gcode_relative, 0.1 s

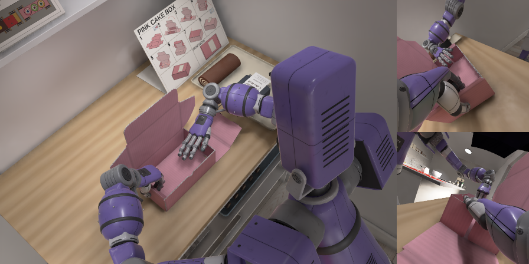R 498 -117 14, -28 42 -86, -9 89 46, 28, tips 50 105 74, 27 144 97, 4 154 102, -18 145 97. L 514 120 51, 3 2 -100, 5 100 2, 22, tips 15 -28 124, 23 -65 125, 7 -65 125, -10 -43 56. Base. Camera 0 474 1178, 39 -45 -80, -78 -63 -2

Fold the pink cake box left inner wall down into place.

T1 G91 G1 X0.0 Y0.0 Z0.0 A0.0 B0.0 C0.0 S29.0
T2 G91 G1 X0.1 Y0.4 Z5.3 A0.2 B-0.2 C0.0 S5.9
T2 M100 (thumb) 0.0 -0.3 -1.1
T2 M100 (index) -0.8 1.3 -0.9
T2 M100 (middle) -1.0 -0.3 -1.0
